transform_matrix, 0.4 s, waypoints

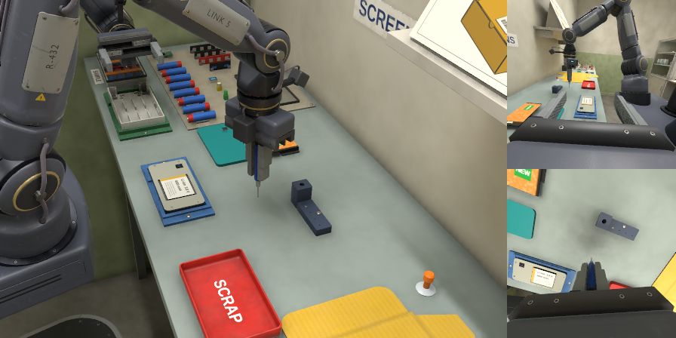R 422 -277 98, 0 0 -100, 23 -97 0, 12. L 371 100 163, -21 -98 0, -98 21 0, 94. Base. Camera -14 -908 640, 46 68 -58, 83 -55 1
right matrix: 0.974 0.228 0.003 0.422 0.228 -0.974 -0.003 -0.277 0.002 0.003 -1.000 0.098; gripper: 0.012
left matrix: -0.003 -0.979 -0.206 0.371 0.004 0.206 -0.979 0.100 1.000 -0.004 0.003 0.163; gripper: 0.094
base: 0.000 0.000 0.000

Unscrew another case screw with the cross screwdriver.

right matrix: 0.820 -0.572 0.001 0.379 -0.572 -0.820 0.001 -0.249 0.000 -0.001 -1.000 0.098; gripper: 0.000
left matrix: -0.003 -0.979 -0.206 0.371 0.003 0.206 -0.979 0.100 1.000 -0.004 0.002 0.163
